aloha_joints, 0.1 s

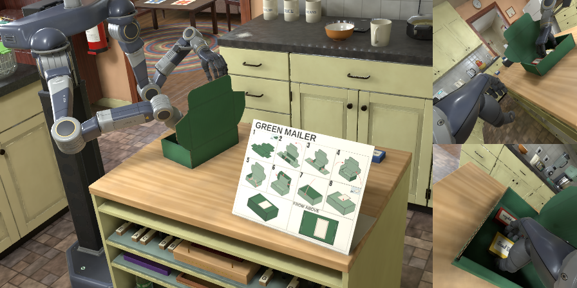R joints 43 58 -82 85 79 -62 -36, 502 -85 23, 1 0 -100, 33 94 0, 59, tips 15 9 124, 21 83 126, 4 83 125, -13 83 121, -27 86 109. L joints 65 17 -20 113 68 -98 -49, 420 298 133, 34 -25 -91, -74 52 -42, 47, tips 15 -16 124, 21 -77 125, 4 -78 125, -13 -78 122, -27 -80 109. Torso joints 600. Base. Camera 1351 -1488 885, -42 78 -46, 90 43 -9
[1.137, 0.300, -0.351, 1.974, 1.179, -1.705, -0.860, 0.49, 0.015, -0.016, 0.124, 0.021, -0.077, 0.125, 0.004, -0.078, 0.125, -0.013, -0.078, 0.122, -0.027, -0.080, 0.109, 0.748, 1.020, -1.440, 1.481, 1.371, -1.087, -0.635, 0.61, 0.015, 0.009, 0.124, 0.021, 0.083, 0.126, 0.004, 0.083, 0.125, -0.013, 0.083, 0.121, -0.027, 0.086, 0.109, 0.600, 0.000, 0.000, 0.000]

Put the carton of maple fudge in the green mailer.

[1.138, 0.300, -0.351, 1.974, 1.180, -1.706, -0.860, 0.49, 0.015, -0.016, 0.124, 0.021, -0.077, 0.125, 0.003, -0.078, 0.125, -0.013, -0.078, 0.122, -0.028, -0.080, 0.109, 0.745, 1.045, -1.417, 1.502, 1.382, -1.115, -0.610, 0.61, 0.015, 0.010, 0.124, 0.021, 0.084, 0.126, 0.004, 0.084, 0.125, -0.013, 0.084, 0.121, -0.027, 0.086, 0.109, 0.600, 0.000, 0.000, 0.000]
